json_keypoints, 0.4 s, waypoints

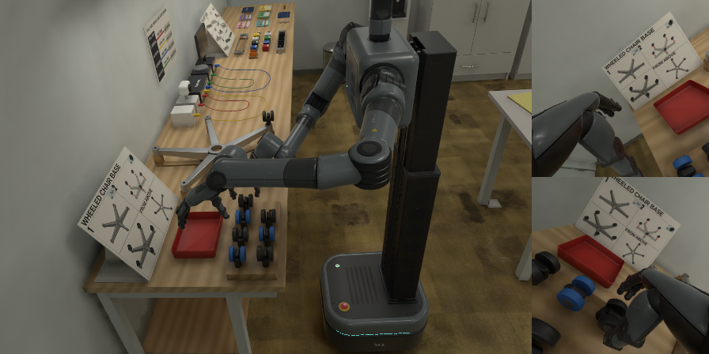R 514 76 70, -1 7 -100, 100 -7 -1, 67, tips 17 5 123, 27 88 125, 6 89 125, -13 41 66. L 594 379 245, 0 0 -100, -100 0 0, 96, tips 17 13 122, 29 -106 123, 6 -107 125, -18 -107 121. Base. Camera 338 1257 1032, 6 -80 -60, -100 -1 -9
{"right": {"points": [514.2, 67.0, 189.6, 470.0, 78.4, 70.3, 557.1, 72.7, 69.4], "thumb": [16.8, 4.7, 123.4], "index": [27.4, 88.4, 124.9], "middle": [5.6, 88.6, 125.0], "ring": [-13.1, 40.5, 66.3]}, "left": {"points": [593.6, 379.1, 364.8, 535.6, 379.1, 244.8, 651.6, 379.1, 244.8], "thumb": [16.9, 12.6, 122.0], "index": [29.1, -106.0, 123.5], "middle": [5.6, -106.9, 124.6], "ring": [-18.0, -107.0, 121.0]}, "base": [0.0, 0.0, 0.000]}

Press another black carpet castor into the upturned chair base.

{"right": {"points": [514.8, 67.7, 163.2, 487.2, 79.1, 43.9, 540.3, 75.3, 43.2], "thumb": [16.8, 19.5, 123.5], "index": [26.1, 75.2, 124.9], "middle": [5.6, 73.8, 125.1], "ring": [-13.2, 40.5, 66.4]}, "left": {"points": [593.6, 378.9, 364.9, 535.6, 379.0, 244.9, 651.6, 379.0, 244.9]}}
